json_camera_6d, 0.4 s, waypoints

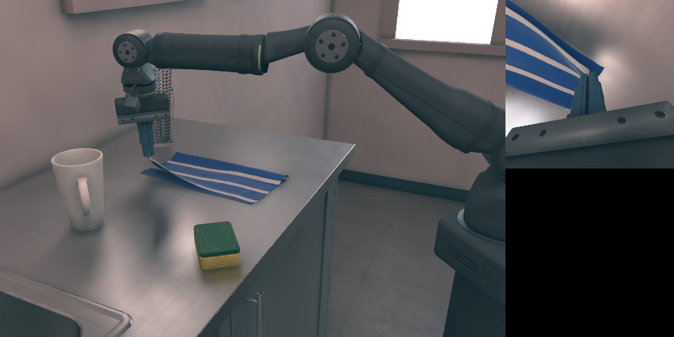R -234 -42 1089, 4 92 40, -96 15 -25, 1. Camera 446, 0 -92 -39
{"arm": {"position": [-0.234, -0.042, 1.089], "rotation": [0.284, 0.372, -0.884, -0.958, 0.148, -0.246], "gripper": 0.001}}

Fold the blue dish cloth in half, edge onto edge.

{"arm": {"position": [-0.239, -0.038, 1.100], "rotation": [0.284, 0.375, -0.883, -0.958, 0.146, -0.247], "gripper": 0.004}}
